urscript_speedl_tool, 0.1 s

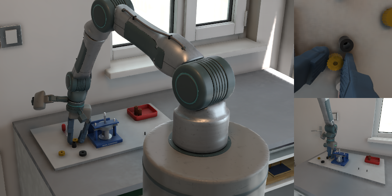R -277 952 1624, -13 99 -3, -97 -14 -22, 23. Base. Camera 977, 1 43 90, 100 -1 0

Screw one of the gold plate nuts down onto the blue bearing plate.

speedl(in_tool([0.000, 0.014, -0.101, 0.00, 0.00, 0.00]), a=5)
rq_move(218)
set_base([0.000, 0.000, 0.00])
